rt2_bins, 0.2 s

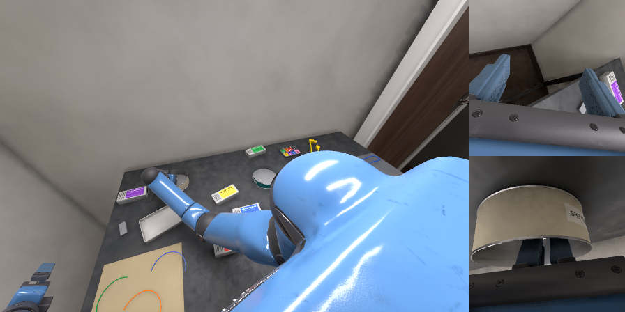R 712 -227 21, 37 -42 -83, 75 66 0, 14. L 549 263 130, 81 8 -58, 40 -79 45, 94. Base. Head -46 41. Camera 88 -61 694, 52 -54 -66, -72 -69 0

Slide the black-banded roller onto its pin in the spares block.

0 128 128 128 128 128 128 255 128 128 128 128 128 128 0 128 128 128 128 128
